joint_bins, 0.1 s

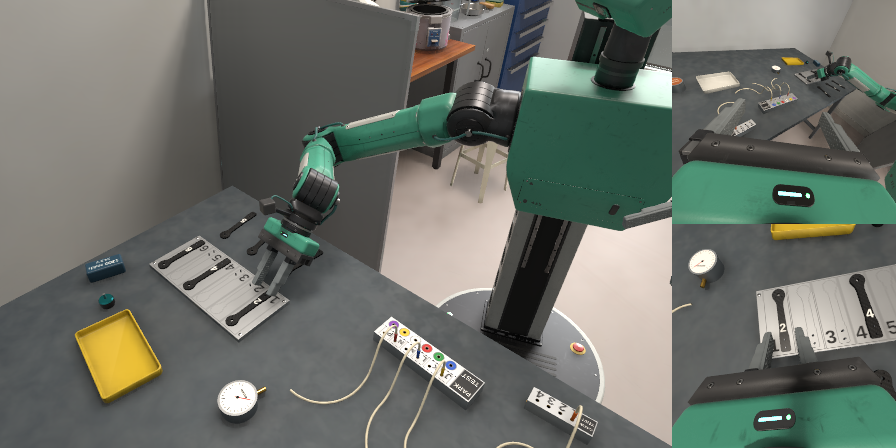R joints -12 64 20 122 -139 75 43, 524 -555 40, 64 -26 -72, -37 -93 1, 32. L joints 48 37 -25 140 -107 66 18, 450 56 261, 40 -87 -29, -90 -44 5, 110. Torso joints 532. Base. Camera 1104 -200 721, -74 -27 -62, -34 94 0

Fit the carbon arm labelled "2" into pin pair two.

127 127 127 128 127 127 128 75 128 128 128 128 128 128 128 255 128 128 128 128
